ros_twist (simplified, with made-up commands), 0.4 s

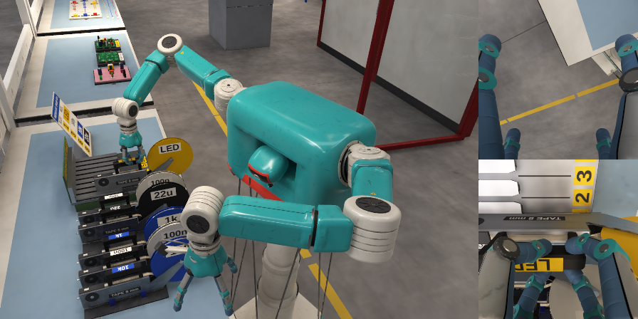R 316 -505 1021, 1 2 -100, -42 91 2, 22, tips 0 -18 122, 19 0 123, 0 18 122, -17 0 122. L 500 222 1171, 0 0 -100, 0 -100 0, 126, tips 0 73 123, 73 0 123, 0 -73 123, -73 0 123. Base. Camera 785 645 1848, -54 -62 -57, -77 64 2

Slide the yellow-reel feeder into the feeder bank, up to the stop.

right_twist: {linear: {x: 0.129, y: -0.048, z: -0.003}, angular: {x: -0.01, y: -0.01, z: 0.00}}
right_gripper: {position: 0.007}
right_thumb: {thumb_x: 0.000, thumb_y: 0.000, thumb_z: 0.000}
right_index: {index_x: 0.000, index_y: 0.000, index_z: 0.000}
right_middle: {middle_x: 0.000, middle_y: 0.000, middle_z: 0.000}
right_ring: {ring_x: 0.000, ring_y: 0.000, ring_z: 0.000}
left_twist: {linear: {x: 0.000, y: 0.000, z: 0.000}, angular: {x: 0.00, y: 0.00, z: 0.00}}
left_gripper: {position: 0.126}
left_thumb: {thumb_x: 0.000, thumb_y: 0.000, thumb_z: 0.000}
left_index: {index_x: 0.000, index_y: 0.000, index_z: 0.000}
left_middle: {middle_x: 0.000, middle_y: 0.000, middle_z: 0.000}
left_ring: {ring_x: 0.000, ring_y: 0.000, ring_z: 0.000}
cmd_vel: {linear: {x: 0.000, y: 0.000}, angular: {z: 0.000}}
